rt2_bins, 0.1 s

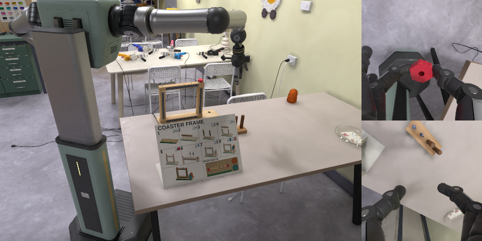R 387 -677 1137, 14 -12 -98, 98 -12 16, 47, tips 0 -33 145, 23 103 129, 0 32 146, -23 101 131. L 304 296 886, 21 -2 -98, 70 -70 16, 25, tips 0 23 144, 23 -78 145, 0 -21 146, -23 -78 145. Base. Camera -926 -748 1594, 83 25 -49, 29 -96 1

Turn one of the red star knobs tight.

0 128 128 128 128 128 128 159 128 128 128 128 128 128 128 128 128 128 128 128 128 128 128 128 128 128 233 128 128 128 128 128 128 128 128 128 128 128 128 129 126 125
